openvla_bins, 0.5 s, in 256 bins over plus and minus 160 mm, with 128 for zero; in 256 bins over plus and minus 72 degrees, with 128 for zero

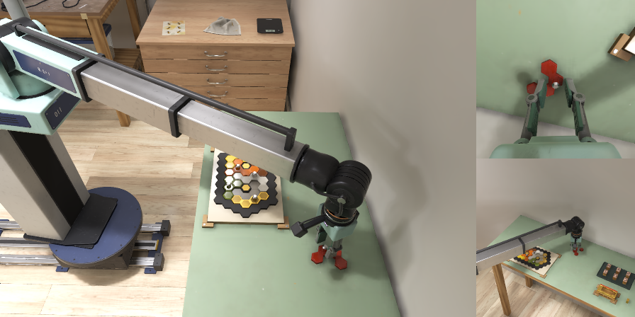R 211 207 797, 0 69 72, -39 -66 64, 32. Base. Camera 1606, 0 -70 -72

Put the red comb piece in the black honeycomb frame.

128 129 129 128 128 128 0 128 128 128
